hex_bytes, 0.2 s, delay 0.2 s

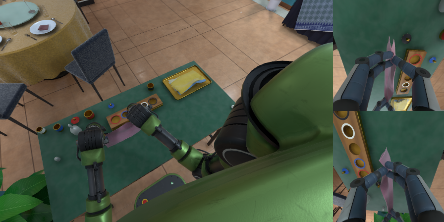R -152 729 354, -5 99 9, 52 10 -85, 0, tips 0 -10 143, 12 1 145, -12 0 145. L -315 730 253, -5 100 8, -52 -9 85, 0, tips 0 15 142, 12 0 141, -12 4 144. Base. Head -32 60. Camera 902, 0 87 50, 100 0 0

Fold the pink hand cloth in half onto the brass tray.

800800800800800800FFF800800800800800800800800800800800800800800800FFF800800800800800800800800800800800800800800
